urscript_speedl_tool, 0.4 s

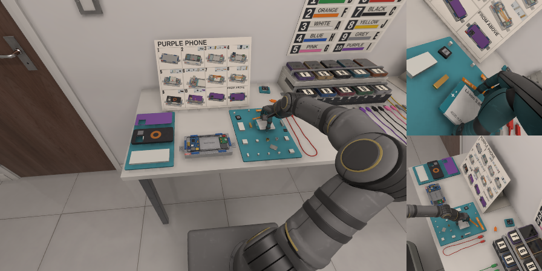R 262 533 552, 0 100 0, -10 0 100, 38, tips 13 4 105, 12 72 105, 5 36 57. Base. Head -5 48. Camera 556, 0 74 67, 100 0 0

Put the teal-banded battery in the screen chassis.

speedl(in_tool([0.015, -0.004, -0.020, 0.00, 0.00, 0.00]), a=5)
rq_move(183)
set_thumb([0.000, 0.000, 0.000])
set_index([0.000, 0.000, 0.000])
set_middle([0.000, 0.000, -0.009])
set_base([0.000, 0.000, 0.000])
set_head([0.00, 0.00])
